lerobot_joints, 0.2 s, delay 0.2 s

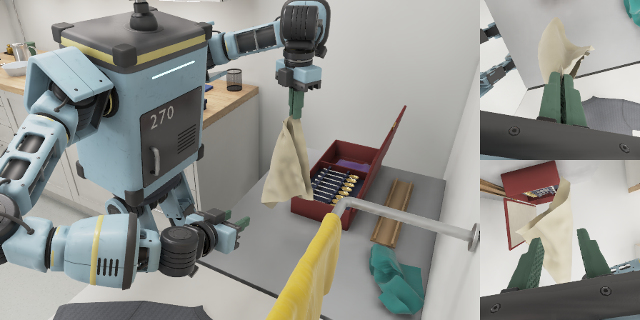R joints 64 65 -77 107 148 -45 -93, 389 -165 209, 1 95 -32, -100 0 -1, 40. L joints 114 18 -83 90 104 -102 -44, 434 49 400, 0 1 -100, 88 -48 -1, 2. Torso joints 510. Base. Camera 747 -718 750, -45 73 -50, 86 51 -2
{"right_j1.pos": 63.8, "right_j2.pos": 64.9, "right_j3.pos": -77.1, "right_j4.pos": 106.6, "right_j5.pos": 148.2, "right_j6.pos": -45.2, "right_j7.pos": -92.7, "right_grip.pos": 36, "left_j1.pos": 114.1, "left_j2.pos": 18.2, "left_j3.pos": -82.8, "left_j4.pos": 90.0, "left_j5.pos": 104.4, "left_j6.pos": -102.1, "left_j7.pos": -44.4, "left_grip.pos": 2, "t1.pos": 510.4, "forward.pos": 0.0, "left.pos": 0.0, "turn_left.pos": 0.0}

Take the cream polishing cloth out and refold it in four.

{"right_j1.pos": 63.8, "right_j2.pos": 64.9, "right_j3.pos": -77.2, "right_j4.pos": 106.6, "right_j5.pos": 148.2, "right_j6.pos": -45.2, "right_j7.pos": -92.7, "right_grip.pos": 36, "left_j1.pos": 112.9, "left_j2.pos": 18.6, "left_j3.pos": -81.3, "left_j4.pos": 90.1, "left_j5.pos": 103.6, "left_j6.pos": -103.2, "left_j7.pos": -57.4, "left_grip.pos": 0, "t1.pos": 510.2, "forward.pos": -0.1, "left.pos": 0.0, "turn_left.pos": 0.0}
